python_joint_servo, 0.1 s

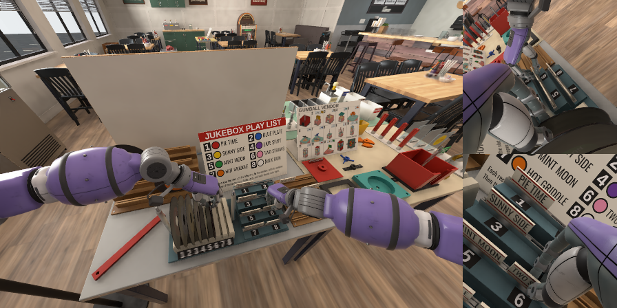R joints 77 48 -95 105 25 -40 55, 472 -117 81, 5 1 -100, 87 48 5, 4, tips 15 36 124, 21 56 125, 4 54 123, -13 54 122. L joints 79 59 -81 117 83 -45 -23, 396 108 181, 1 -3 -100, -26 96 -3, 5, tips 16 -37 125, 22 -57 126, 4 -57 124, -12 -55 121. Torso joints 484. Base. Head 6 42. Camera 141 9 641, 73 8 -67, 11 -99 0
right.servo_j([1.340, 0.843, -1.655, 1.830, 0.439, -0.700, 0.967])
right.gripper.move(0.004)
right.move_thumb(0.015, 0.036, 0.124)
right.move_index(0.021, 0.056, 0.125)
right.move_middle(0.004, 0.054, 0.123)
right.move_ring(-0.013, 0.054, 0.122)
left.servo_j([1.375, 1.028, -1.412, 2.038, 1.444, -0.785, -0.409])
left.gripper.move(0.005)
left.move_thumb(0.016, -0.037, 0.125)
left.move_index(0.022, -0.057, 0.126)
left.move_middle(0.004, -0.057, 0.124)
left.move_ring(-0.012, -0.055, 0.121)
torso.move(0.484)
base.move(0.000, 0.000, 0.000)
head.move(0.107, 0.739)

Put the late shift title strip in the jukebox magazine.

right.servo_j([1.341, 0.841, -1.656, 1.826, 0.442, -0.698, 0.965])
right.gripper.move(0.016)
right.move_thumb(0.015, 0.032, 0.125)
right.move_index(0.021, 0.062, 0.126)
right.move_middle(0.004, 0.065, 0.125)
right.move_ring(-0.013, 0.061, 0.122)
left.servo_j([1.375, 1.027, -1.412, 2.035, 1.447, -0.785, -0.412])
left.gripper.move(0.014)
left.move_thumb(0.015, -0.032, 0.125)
left.move_index(0.022, -0.062, 0.126)
left.move_middle(0.004, -0.061, 0.125)
left.move_ring(-0.012, -0.062, 0.121)
head.move(0.106, 0.738)
